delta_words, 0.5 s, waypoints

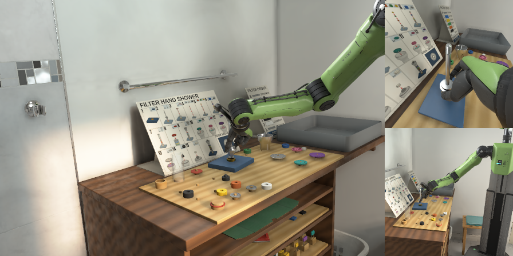R 126 348 1240, -38 87 32, 64 0 77, 22, tips 15 22 124, 15 72 125, 6 45 63, -10 43 55. Base. Camera 427, -1 21 98, 100 6 0

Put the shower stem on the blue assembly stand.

R down 7 away 1 ccw 3 close 15t502520495i503481495m500500500r500500500 B500500500
